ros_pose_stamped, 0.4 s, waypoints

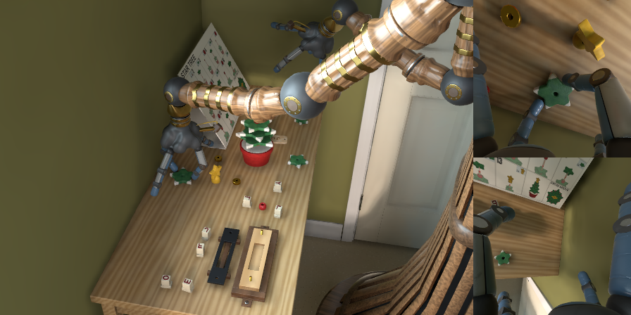R 587 -417 207, 59 -21 -78, -32 -95 1, 168, tips 0 -94 179, 141 0 162, 0 94 179, -146 0 158. L 754 98 22, 0 0 -100, -99 12 0, 56, tips 0 38 179, 145 0 159, 0 -38 179, -146 0 158. Base. Camera 68 1177 1034, 34 -72 -60, -91 -42 0
right_pose: {position: {x: 0.5868, y: -0.4174, z: 0.2065}, orientation: {x: 0.932, y: -0.149, z: 0.326, w: 0.058}}
right_gripper: {position: 0.1682}
right_thumb: {thumb_x: 0.0000, thumb_y: -0.0941, thumb_z: 0.1792}
right_index: {index_x: 0.1405, index_y: 0.0000, index_z: 0.1623}
right_middle: {middle_x: 0.0000, middle_y: 0.0937, middle_z: 0.1793}
right_ring: {ring_x: -0.1459, ring_y: 0.0003, ring_z: 0.1577}
left_pose: {position: {x: 0.7536, y: 0.0977, z: 0.0225}, orientation: {x: 0.664, y: -0.748, z: -0.001, w: 0.001}}
left_gripper: {position: 0.0558}
left_thumb: {thumb_x: 0.0000, thumb_y: 0.0378, thumb_z: 0.1788}
left_index: {index_x: 0.1449, index_y: 0.0000, index_z: 0.1586}
left_middle: {middle_x: 0.0003, middle_y: -0.0376, middle_z: 0.1791}
left_ring: {ring_x: -0.1456, ring_y: 0.0000, ring_z: 0.1575}
base: {forward: 0.0000, left: 0.0000, turn_left: 0.000}

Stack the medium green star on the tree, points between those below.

right_pose: {position: {x: 0.5870, y: -0.4175, z: 0.2063}, orientation: {x: 0.932, y: -0.149, z: 0.326, w: 0.058}}
right_gripper: {position: 0.1418}
right_thumb: {thumb_x: 0.0000, thumb_y: -0.0834, thumb_z: 0.1792}
right_index: {index_x: 0.1456, index_y: 0.0000, index_z: 0.1575}
right_middle: {middle_x: 0.0000, middle_y: 0.0755, middle_z: 0.1793}
right_ring: {ring_x: -0.1458, ring_y: 0.0003, ring_z: 0.1579}
left_pose: {position: {x: 0.7539, y: 0.0971, z: 0.0160}, orientation: {x: 0.664, y: -0.748, z: 0.000, w: 0.000}}
left_gripper: {position: 0.0559}
left_thumb: {thumb_x: 0.0000, thumb_y: 0.0383, thumb_z: 0.1785}
left_index: {index_x: 0.1464, index_y: 0.0000, index_z: 0.1579}
left_middle: {middle_x: 0.0003, middle_y: -0.0378, middle_z: 0.1792}
left_ring: {ring_x: -0.1456, ring_y: 0.0000, ring_z: 0.1574}
base: {forward: 0.0001, left: 0.0000, turn_left: 0.000}
